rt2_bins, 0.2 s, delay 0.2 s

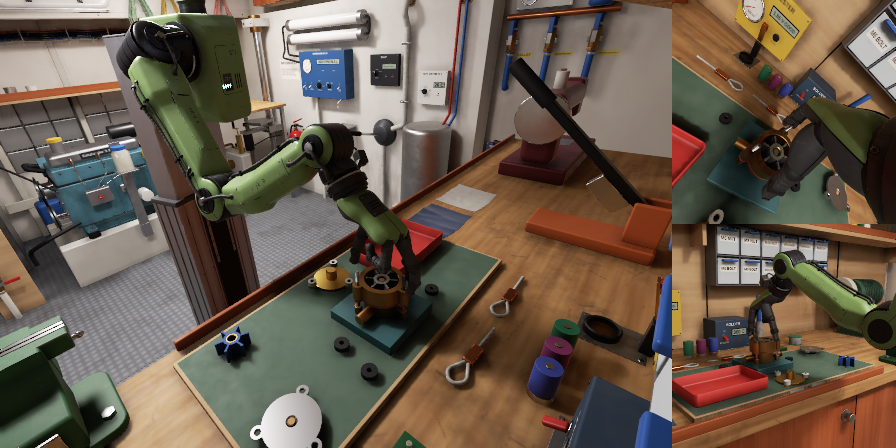R 627 -279 1010, -2 -6 -100, 96 -29 0, 96, tips 15 -12 123, 24 102 126, 7 106 125, -10 40 66. Camera 772 -700 1347, -41 77 -48, 90 44 -6

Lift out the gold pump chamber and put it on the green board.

0 128 128 125 128 128 128 0 128 128 128 128 128 128 128 128 128 128 128 128
